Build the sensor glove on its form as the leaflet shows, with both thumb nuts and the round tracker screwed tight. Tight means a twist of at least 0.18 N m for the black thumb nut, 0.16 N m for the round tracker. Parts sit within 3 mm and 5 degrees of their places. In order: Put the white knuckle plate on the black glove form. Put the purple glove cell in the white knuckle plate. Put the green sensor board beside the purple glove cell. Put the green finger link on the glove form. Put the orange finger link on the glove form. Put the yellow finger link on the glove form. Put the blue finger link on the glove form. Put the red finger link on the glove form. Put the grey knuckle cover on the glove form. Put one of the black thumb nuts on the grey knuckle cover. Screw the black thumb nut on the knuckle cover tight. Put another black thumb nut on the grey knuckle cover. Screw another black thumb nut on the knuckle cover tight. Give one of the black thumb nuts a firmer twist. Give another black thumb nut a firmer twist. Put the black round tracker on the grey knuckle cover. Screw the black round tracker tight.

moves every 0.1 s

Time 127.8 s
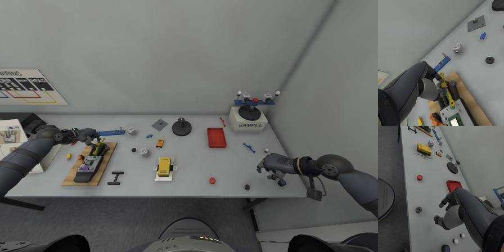C548 R585632301500600500423500564013t515527624i515567625m506543574r490540566l478539559e636575215 L372642346500600500495500400003t515466624i516439625m507455563r490458556l478458551e372582243 E500548

L460511501500492501500
L474516501500494500500
L489517500
L497513500500499501500
hold
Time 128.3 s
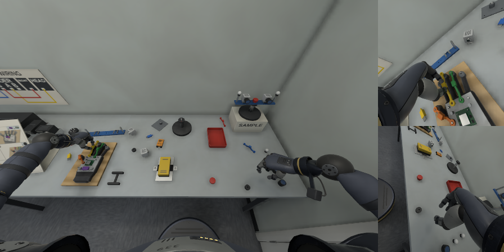C548 R585632301500600500423500564013t515527624i515567625m506543574r490540566l478539559e636575215 L362649346500600500502500400003t515466624i516439625m507455563r490458556l478458551e374585245 E500548

hold
hold
hold
L500501500
L500501499501499500500
L500502499502499500500
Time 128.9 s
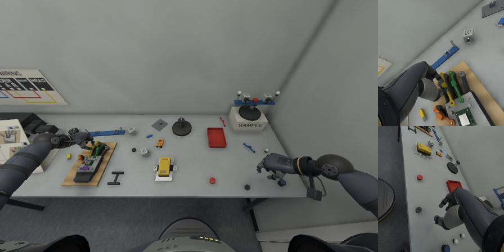C548 R585632301500600500423500564013t515527624i515567625m506543574r490540566l478539559e636575215 L362649345500600501503501400003t515466624i516439625m507455563r490458556l478458551e374585244 E500548

hold
L500502500
L500503500
L500504500
L500504499
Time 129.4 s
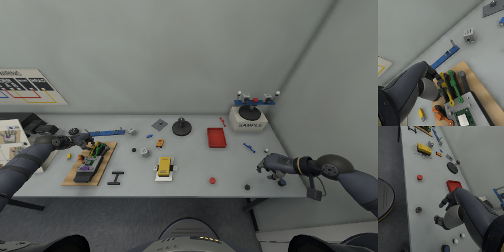C548 R585632301500600500423500564013t515527624i515567625m506543574r490540566l478539559e636575215 L362651345500600502503502400003t515466624i516439625m507455563r490458556l478458551e375586244 E500548

L500503500
L500503500
L500502500
hold
hold
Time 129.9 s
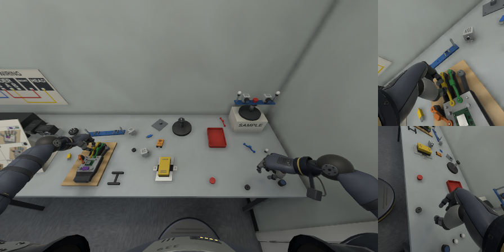C548 R585632301500600500423500564013t515527624i515567625m506543574r490540566l478539559e636575215 L362652345500600502503502400003t515466624i516439625m507455563r490458556l478458551e375587244 E500548

hold
hold
hold
L501500499
hold
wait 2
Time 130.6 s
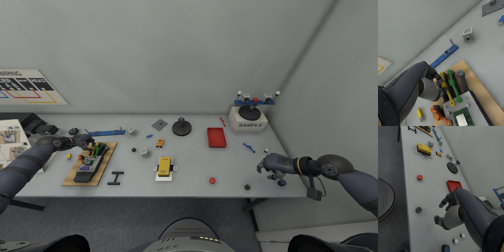C548 R585632301500600500423500564013t515527624i515567625m506543574r490540566l478539559e636575215 L363652345500600502503502400003t515465624i515439625m507455563r490458556l478458551e375587244 E500548

R503502513500501500500t500499500i500501500 Lt501495499i501505499
R506504526500502500500 Lt500501500i500501500
R507505533500502500500 Lt500502500i500499500
R508505535500503500500 Lt500503500i500498500
R511505536501504500500e497514525 Lt500503500i500496500
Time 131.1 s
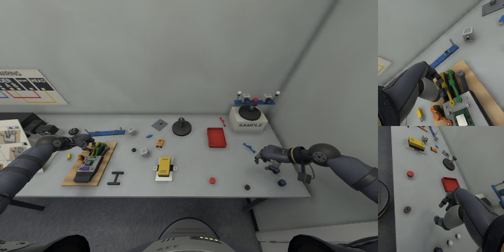C548 R588634314501600499425501567014t515526624i515568625m506543574r490540566l478539559e639569230 L362652345500600502503502400006t515468624i515437625m507455563r490458556l478458551e375587244 E500548

R511506541501505500500e484546521 L499499499t500504500i500496500
R510508546501505501500e480549528 L500497499t500504500m500500502r500500503l500501503
R511508551501506500500e480537536 L501489500500501500500t500503500m500501507r500501503
R512510554500507500500 L502479500500502500500t500502500m500502508r500502507l501502506
R511515552500506500500 L512474490500506500500m499501506r500501505
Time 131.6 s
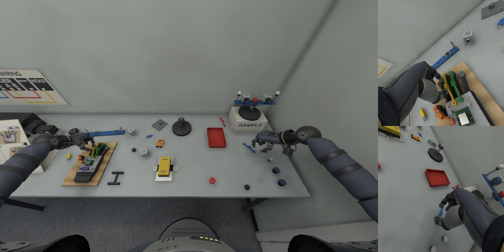C548 R594639340500600499433500574014t515526624i515568625m506543574r490540566l478539559e629590247 L363647345499600502501502400012t515472624i515433626m507457569r490459560l478460555e373584243 E500548

R510522546501505500500 L527475477500511499500t500501500m499500504l500500503
R508528533502504500500 L538480468499516499500r500500502l500500502
R505532518501504499500 L543487464499520500500m500500502r500500502e485452481
R503529508 L544491466500521500500r500500502e486434494
R502521502 L543494469499520499500r500500502l501500501e492423514
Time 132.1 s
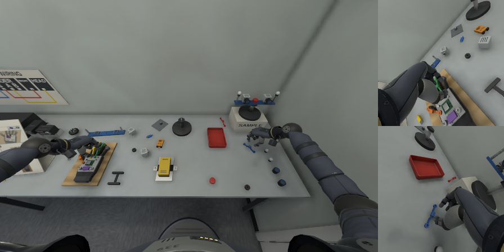C548 R598654356500600499438500579014t515526624i515568625m506543574r490540566l478539559e618599261 L383638329499600502471502404013t515473624i516433626m506457573r490460565l478461559e365559234 E500548

R501514500e497504498 L542495469499520499500m500499501e499433519
R500507500e498502498 L541494466499521500500
L542493464499521500500
L543493463499520499500
L540494467500518499500
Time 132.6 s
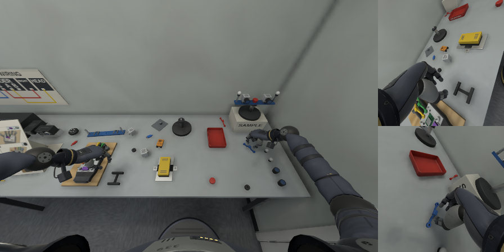C548 R598657356500600500439500579014t515526624i515568625m506543574r490540566l478539559e617600261 L406635310500600500437500422014t515473624i516433626m506456574r490460566l479461559e366534238 E500548

L535495473500514499500
L528496478499510500500
L520497484499507500500
L513498490500504499500e502493505
L506499495e502497504
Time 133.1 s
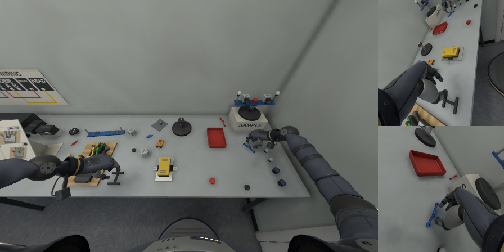C548 R598657356500600500439500579014t515526624i515568625m506543574r490540566l478539559e617600261 L420633299500600500424500435014t515473624i516433626m506456574r490460566l479461559e367528240 E500548

Le500500500
hold
hold
hold
R500505500
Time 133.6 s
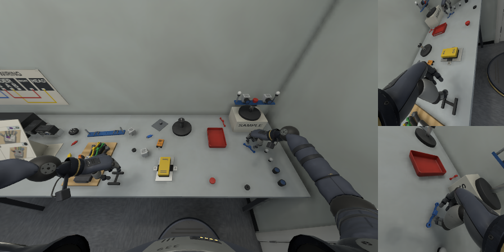C548 R598657356500600500439500579014t515526624i515568625m506543574r490540566l478539559e617600261 L420632299500600500424500435014t515473624i516433626m506456574r490460566l479461559e367528240 E500548

R500509499
R500510499
R500508500
hold
R500501500
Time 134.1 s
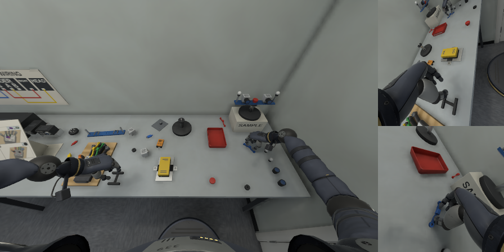C548 R598661356500600500439500579014t515526624i515568625m506543574r490540566l478539559e616602261 L420632299500600500424500435014t515473624i516433626m506456574r490460566l479461559e367528240 E500548

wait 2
Rt500503500i500497500
Rt500504500i500496500
Ri500496500
Rt500503500i500496500
Rt500503500i500496500
Ri500496500
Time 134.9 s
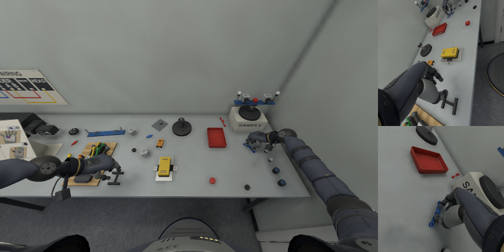C548 R598661356500600500439500579007t515531624i515563625m506543574r490540566l478539559e616602261 L420632299500600500424500435014t515473624i516433626m506456574r490460566l479461559e367528240 E500548

Rt500503500i500496500
Rt500503500
Rt500502499
Rt501506498i501493497m500500498r500500498l501500499
Rt501510497i502489496m500500497r500500497l501500497
Rm500500497r500500497
